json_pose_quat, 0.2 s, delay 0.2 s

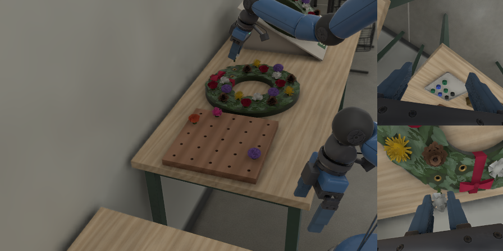R 475 -727 836, 29 -18 -94, 53 85 1, 26. L 453 136 887, 30 0 -95, 0 100 0, 94. Base. Camera 716 800 1618, -2 -81 -58, -99 8 -7
{"right": {"position": [0.475, -0.727, 0.836], "rotation": [0.168, 0.272, 0.946, -0.045], "gripper": 0.026}, "left": {"position": [0.453, 0.136, 0.887], "rotation": [0.151, 0.000, 0.989, 0.000], "gripper": 0.094}, "base": [0.000, 0.000, 0.000]}

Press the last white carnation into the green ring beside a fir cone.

{"right": {"position": [0.475, -0.727, 0.829], "rotation": [0.168, 0.272, 0.946, -0.047], "gripper": 0.024}, "left": {"position": [0.454, 0.137, 0.887]}}
